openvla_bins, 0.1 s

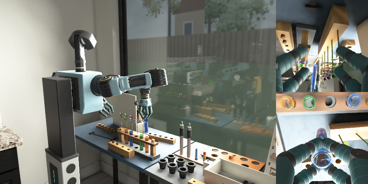R 52 172 1514, 5 98 21, -68 -12 72, 0, tips 19 -5 131, 19 7 131, -19 4 130, -19 -3 130. L -232 170 1742, 58 78 -22, 52 -16 84, 39, tips 19 28 131, 19 -28 131, -19 -27 131, -19 27 131. Base. Camera 673, -2 -98 -18

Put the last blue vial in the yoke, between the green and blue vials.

119 130 124 128 126 128 0 128 128 128 128 128 128 128 128 128 128 128 128 128 128 128 128 128 128 89 128 128 128 128 128 128 128 128 128 128 128 128 128 128 128
